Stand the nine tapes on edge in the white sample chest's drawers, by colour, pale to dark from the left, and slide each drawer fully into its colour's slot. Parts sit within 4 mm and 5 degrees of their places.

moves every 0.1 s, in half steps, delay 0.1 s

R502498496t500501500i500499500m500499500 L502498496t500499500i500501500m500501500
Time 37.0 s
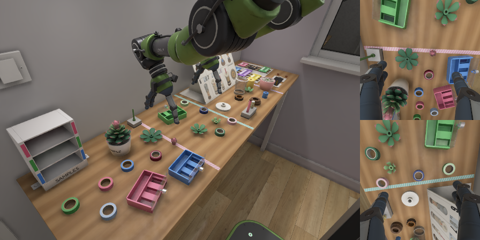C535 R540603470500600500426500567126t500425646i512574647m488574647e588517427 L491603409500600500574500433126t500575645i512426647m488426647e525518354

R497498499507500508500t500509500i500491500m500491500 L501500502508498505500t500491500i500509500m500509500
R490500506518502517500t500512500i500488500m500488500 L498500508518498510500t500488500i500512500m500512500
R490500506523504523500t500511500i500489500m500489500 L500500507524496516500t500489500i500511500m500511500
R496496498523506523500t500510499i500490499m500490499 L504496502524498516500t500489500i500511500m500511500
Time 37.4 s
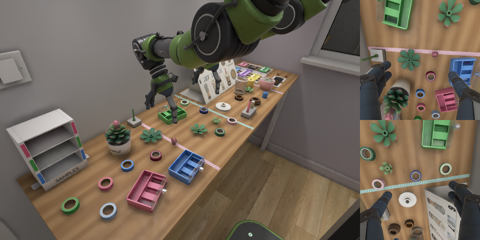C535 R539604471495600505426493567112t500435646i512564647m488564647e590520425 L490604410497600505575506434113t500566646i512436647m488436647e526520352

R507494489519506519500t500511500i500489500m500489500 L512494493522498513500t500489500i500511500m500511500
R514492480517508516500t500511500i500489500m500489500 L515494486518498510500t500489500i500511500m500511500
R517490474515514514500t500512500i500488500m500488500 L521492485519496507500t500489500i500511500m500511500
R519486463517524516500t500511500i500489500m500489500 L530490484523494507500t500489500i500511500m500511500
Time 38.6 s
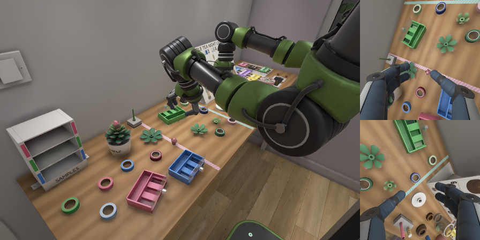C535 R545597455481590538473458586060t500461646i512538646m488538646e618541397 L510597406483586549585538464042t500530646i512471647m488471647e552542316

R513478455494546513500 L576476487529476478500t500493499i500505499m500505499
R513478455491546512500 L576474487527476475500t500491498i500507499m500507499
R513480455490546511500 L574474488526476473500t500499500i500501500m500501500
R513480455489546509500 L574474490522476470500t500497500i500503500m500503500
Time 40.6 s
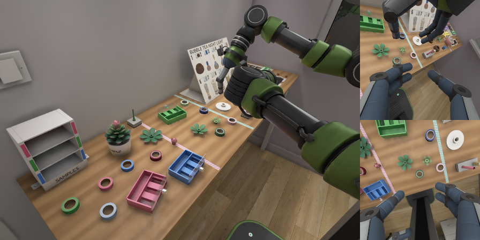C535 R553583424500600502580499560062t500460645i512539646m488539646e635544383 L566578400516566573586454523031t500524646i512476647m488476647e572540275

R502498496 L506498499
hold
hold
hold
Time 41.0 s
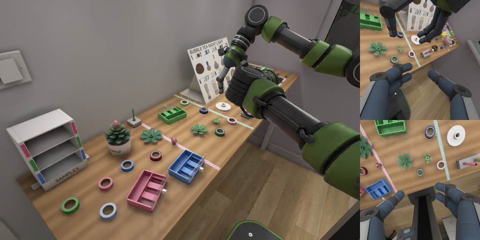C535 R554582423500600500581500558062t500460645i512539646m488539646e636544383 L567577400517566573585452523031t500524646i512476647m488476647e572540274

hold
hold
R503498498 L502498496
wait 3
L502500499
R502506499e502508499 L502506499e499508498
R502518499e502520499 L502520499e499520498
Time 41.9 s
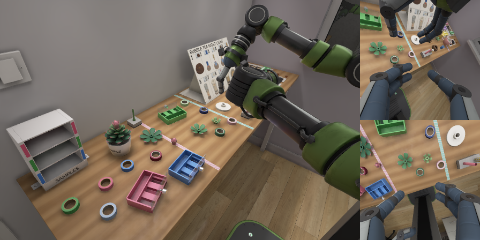C535 R554582423500600500581500558062t500460645i512539646m488539646e636544383 L567578400517566573585452523031t500524646i512476647m488476647e572540274

R502536499e502536499 L502536499e499536498
R502550499e502546499 L502550499e500546500
R501560497e503552498 L502560499e500552500
R501562497e503554498 L502560499e500554500
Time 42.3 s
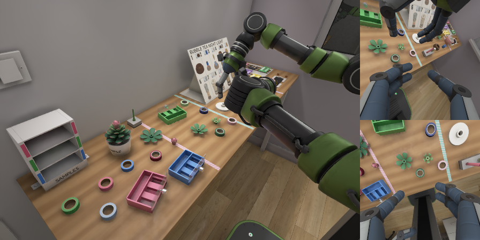C535 R554590423500600500581500558062t500460645i512539646m488539646e636551383 L567585400517566573585452523031t500524646i512476647m488476647e572547274

R501558497e503554498 L502558499e500554500
R502554499e502554499 L502552499e500554500
R502552499e502554499 L501552497e501554497
R502552499e502554499 L501552497e501554497
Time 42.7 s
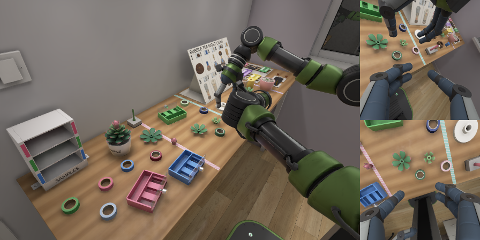C535 R554599423500600500581500558062t500460645i512539646m488539646e636558383 L567594400517566573585452523031t500524646i512476647m488476647e572554275

R502550499e502554499 L501552497e501554497
R502552499e502554499 L502552499e500554500
R502552499e502554499 L502554499e500554500
R502552499e502554499 L502552499e500554500
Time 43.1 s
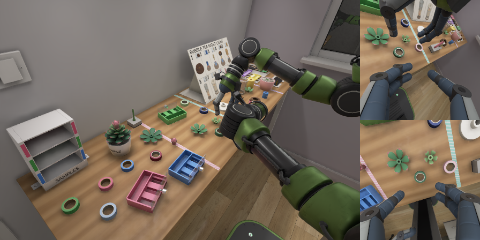C535 R554609423500600500581500558062t500460645i512539646m488539646e636569383 L567604400517566573585452523031t500524646i512476647m488476647e572565274

R502552499e502554499 L502552499e499554498
R502550499e500554500 L502548499e499554498
R502542499e500554500 L502542499e501554497
R501528497e498544501 L502530499e501542497
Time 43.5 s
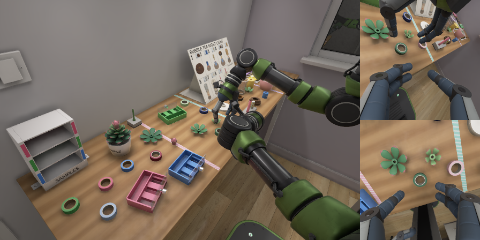C535 R554617423500600500581500558062t500460645i512539646m488539646e636576383 L567612400517566573585452523031t500524646i512476647m488476647e572572274

hold
hold
hold
hold
R500510500
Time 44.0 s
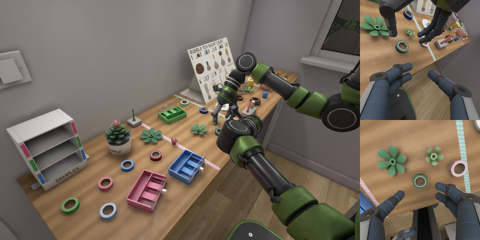C535 R554619423500600500581500558062t500460645i512539646m488539646e636581383 L567615400517566573585452523031t500524646i512476647m488476647e572577274

R500522500
R498538501
R498550501
R498554501501500502500
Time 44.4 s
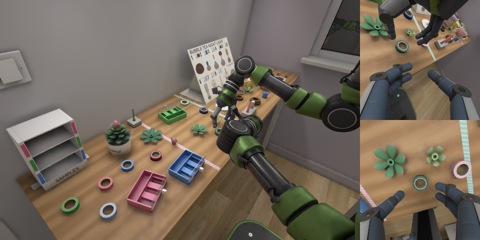C535 R553623423500600500581500558062t500460645i512539646m488539646e636581383 L567615400517566573585452523031t500524646i512476647m488476647e572577274

R500550500
R502542499
R502532499t500504500i500496500m500496500
R502524499t500512500i500488500m500488500
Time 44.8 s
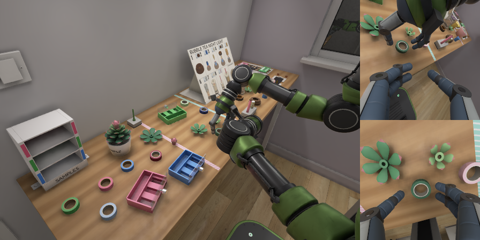C535 R553632423500600500581500558061t500460645i512538646m488538646e637581382 L567615400517566573585452523031t500524646i512476647m488476647e572577274

R502520499t500512500
Rt500502500i500498500m500498500
Rt500506499i500495499m500495499
Rt500501500i500499500m500499500
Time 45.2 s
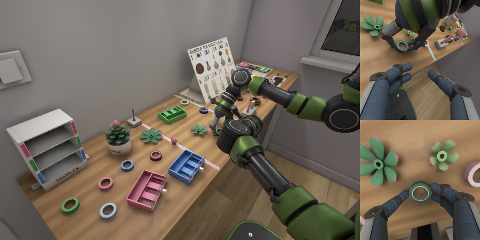C535 R553635423500600500581500558042t500470645i512529646m488529646e637581382 L567615400517566573585452523031t500524646i512476647m488476647e572577274

Rt500507499i500495500m500495500
R499500498t500510498i500493499m500493499
R499498498t500512497i500491498m500491498 L501498497500498500500
R502490499500502500500 L500492493500496496500
R502478499498504501500t500511497i500490498m500490498 L499486487502492492500
R499470503494510501500 L491476485502488485500
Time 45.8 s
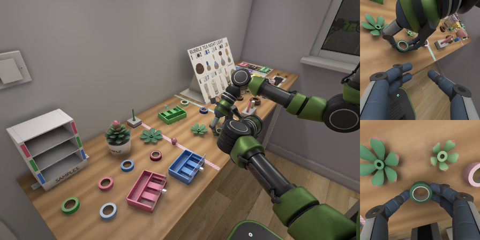C535 R553634423500600500581500558038t500473645i512527646m488528646e637581382 L567614399517566573584451524031t500524646i512476647m488476647e572577274

R495462508486516504500 L478468490504484479500
R486452520480524505500 L454462509505478474500
R477442532475530508500 L435460532505476469500
R465432547472534508500t500510498i500491498 L420460553505474469500
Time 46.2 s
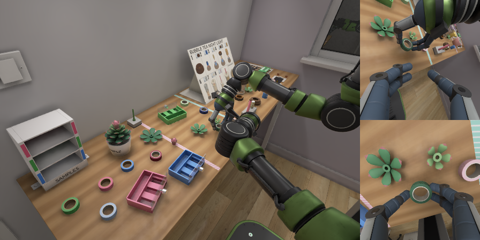C535 R551626426496599490588508547038t500473645i512527646m488528646e634581384 L561608400518561577572439532031t500524646i512476647m488476647e575577274

R458426554470536509500m500491498 L413462569503476470500
R452424560470536509500t500509498i500492498 L411468577504476472500
R450426561470536509500 L413472583504476472500
R451434558472536508500m500492498 L415476584506476471500
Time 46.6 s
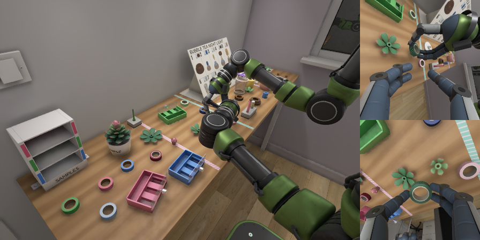C535 R544616434489596476594518528038t500472645i512527646m488528646e628581391 L548603411517557580558428539031t500524646i512476647m488476647e573579283

R456442550472536508500 L420480584506476471500
R464458541472534508500t500509498 L435488574504476472500
R473472528475532508500 L452494560503478475500
R483486515481526507500 L474498539502482480500
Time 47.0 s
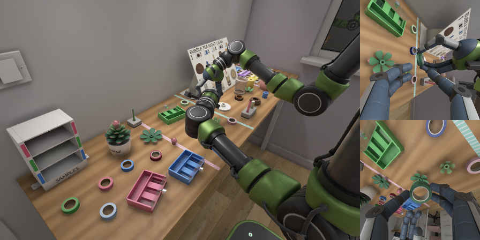C535 R536606443477590462597525502038t500472645i512527646m488528646e621578400 L534600426515552584537418544031t500524646i512476647m488476647e564581298

R492494507486518504500 L487500522502486485500
R497498499492510502500
hold
R501500497 L500500500
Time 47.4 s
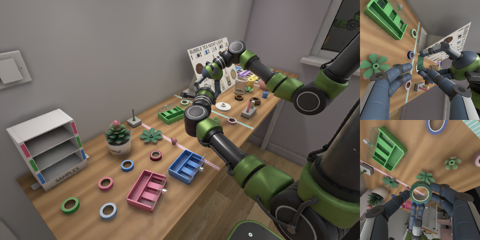C535 R535605444473587459596527493038t500472645i512527646m488528646e621578400 L532600429514550585528415545031t500524646i512476647m488476647e563581299

hold
hold
hold
L505504509
L507508519498498501500
